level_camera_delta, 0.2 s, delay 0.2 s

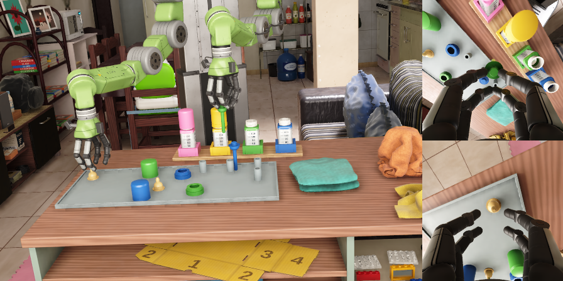R -409 533 1553, 1 100 0, 43 0 90, 40, tips 18 -28 146, 18 28 147, -18 29 146, -18 -28 146. L 13 389 1605, -1 100 -1, 74 1 67, 17, tips 18 16 146, 18 -17 147, -18 -5 146, -18 6 146. Base. Camera 594, -2 30 95, 100 8 0

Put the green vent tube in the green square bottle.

R500500500500500500501t500500500i500500500m500500500r500499500 L571480566502576499485t500492497i500514494m500511495r500489495 B500500500
